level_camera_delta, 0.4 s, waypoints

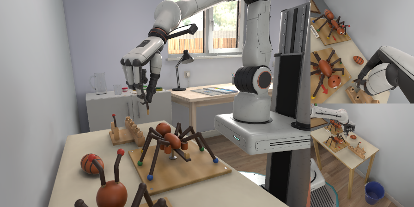R -36 107 589, -3 100 3, -72 0 -70, 0, tips 21 55 176, 23 77 178, 9 64 89, -14 61 80, -31 59 73. Base. Camera 992, -1 21 98, 100 5 0

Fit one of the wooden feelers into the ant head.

R534516469499492499500t502517494i503483494m500500500r500500500l501499500
